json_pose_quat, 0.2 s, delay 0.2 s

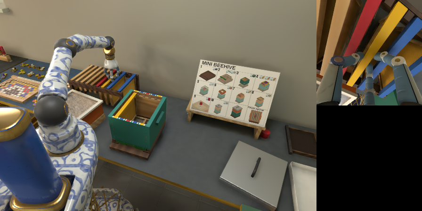R 672 -95 176, 2 4 -100, -38 -92 -5, 25, tips 0 -23 146, 17 10 146, -16 10 146. Base. Camera -522 -382 884, 78 -2 -62, -2 -100 0
{"arm": {"position": [0.672, -0.095, 0.176], "rotation": [0.024, -0.981, 0.194, -0.007], "gripper": 0.025, "thumb": [0.000, -0.023, 0.146], "index": [0.017, 0.010, 0.146], "middle": [-0.016, 0.010, 0.146]}, "base": [0.000, 0.000, 0.000]}

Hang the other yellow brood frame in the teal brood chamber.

{"arm": {"position": [0.671, -0.095, 0.220], "rotation": [0.027, -0.981, 0.194, -0.010], "gripper": 0.005, "thumb": [0.000, -0.014, 0.143], "index": [0.008, 0.005, 0.141], "middle": [-0.008, 0.004, 0.141]}}
